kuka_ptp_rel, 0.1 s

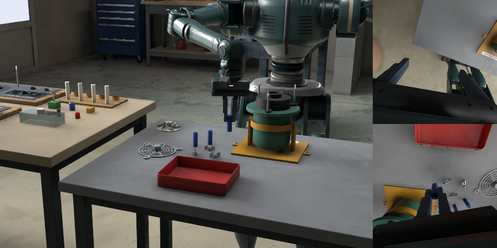R joints 88 25 -99 73 -89 81 37, 547 -133 147, -1 0 -100, 20 -98 0, 14. L joints 18 110 -8 128 112 -87 33, 299 373 310, 0 0 -100, 0 -100 0, 110. Torso joints 426. Base. Camera 2080 114 599, -93 -23 -29, -24 97 0

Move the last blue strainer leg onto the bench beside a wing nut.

R: PTP_REL {A1 -2.09, A2 -1.40, A3 -0.41, A4 -3.55, A5 -0.65, A6 -1.77, A7 -1.89}
R: GRIP(0.0)
L: PTP_REL {A1 -0.08, A2 -0.01, A3 0.07, A4 -0.01, A5 -0.01, A6 0.00, A7 0.01}
